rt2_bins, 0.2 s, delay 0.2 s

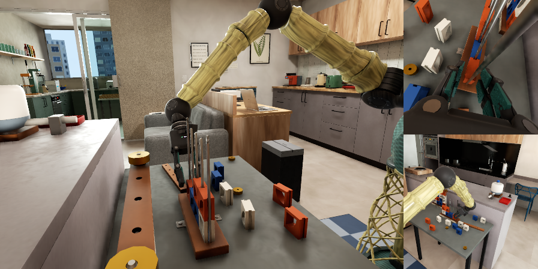R 841 -409 75, 22 63 -75, 94 -34 -1, 38. Base. Camera 1145 106 350, -54 -80 -24, -82 57 -3

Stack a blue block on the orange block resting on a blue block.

0 111 115 135 110 134 129 169 128 128 128
